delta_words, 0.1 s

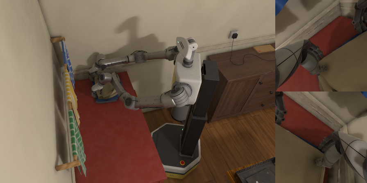R -396 1463 1498, 10 99 2, -97 10 -22, 37, tips 14 21 134, 25 74 135, 7 74 135, -11 75 131. L -348 1464 1310, 9 99 9, 97 -10 21, 30, tips 15 -26 134, 25 -73 135, 7 -72 135, -11 -73 131. Base. Camera 2328, 0 74 68, 100 0 0

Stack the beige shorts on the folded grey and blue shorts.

R left 12 up 8 near 4 tipleft 2 open 5t500499501i500507500m500507500r500507500 L left 11 up 8 near 4 tipleft 2 open 7t499504500i500494500m500493500r500494500 B500500500
